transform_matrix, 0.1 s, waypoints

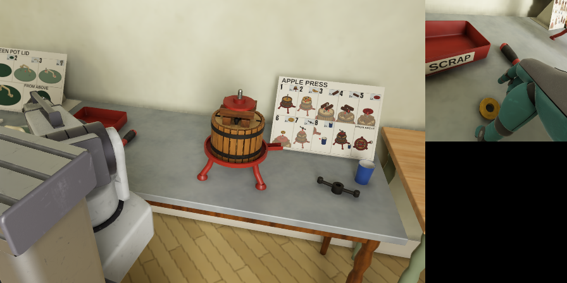R 541 478 41, 24 19 -95, 63 -78 0, 54, tips 15 -2 122, 15 98 120, 7 36 87, -8 32 78, -19 32 71. Base. Camera -342 -429 771, 79 29 -53, 36 -93 3
matrix: 0.743 0.626 0.238 0.541 0.596 -0.780 0.190 0.478 0.305 0.001 -0.952 0.041; gripper: 0.054; thumb: 0.015 -0.002 0.122; index: 0.015 0.098 0.120; middle: 0.007 0.036 0.087; ring: -0.008 0.032 0.078; little: -0.019 0.032 0.071
base: 0.000 0.000 0.000

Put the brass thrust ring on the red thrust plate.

matrix: 0.743 0.625 0.239 0.541 0.596 -0.780 0.190 0.478 0.305 0.002 -0.952 0.032; gripper: 0.035; thumb: 0.015 0.013 0.110; index: 0.015 0.085 0.114; ring: -0.008 0.031 0.077; little: -0.018 0.032 0.071
